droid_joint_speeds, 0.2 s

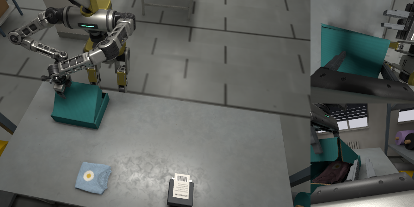R joints 39 65 -108 135 -68 -84 106, 358 -209 135, 100 8 -1, 8 -99 12, 20. L joints 102 -2 -109 70 122 -74 -30, 425 -86 171, -19 -13 -97, -98 8 18, 95. Torso joints 426. Base. Camera 1109 530 1207, -53 -7 -84, -14 99 0

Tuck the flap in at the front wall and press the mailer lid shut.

[0.00, 0.00, 0.00, 0.00, 0.00, 0.00, 0.00, 0.82, 0.04, 0.07, -0.06, 0.26, -0.15, 0.22, 0.15, 0.14, 0.000, 0.000, 0.000, 0.00]
